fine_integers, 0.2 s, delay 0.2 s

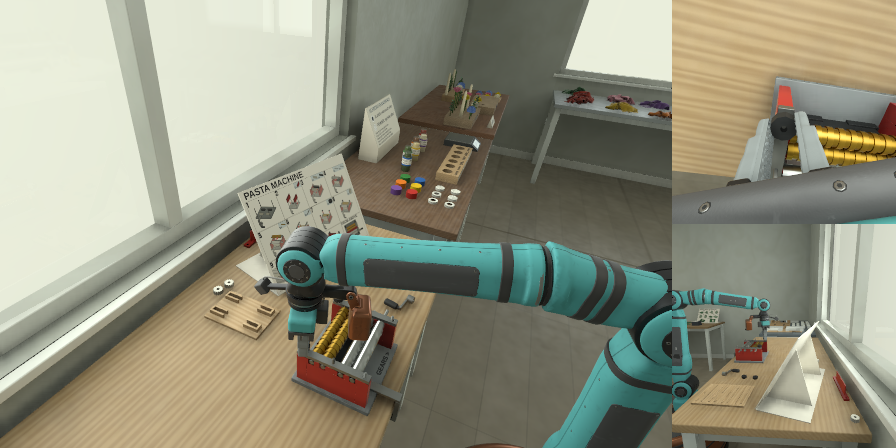R 615 100 114, 0 0 -100, 38 -93 0, 23. Base. Camera 358 576 740, 34 -78 -53, -90 -43 6
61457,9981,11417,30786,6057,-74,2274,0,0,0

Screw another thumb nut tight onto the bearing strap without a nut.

61519,10056,11369,28032,13971,-6,3374,-1,-5,-1
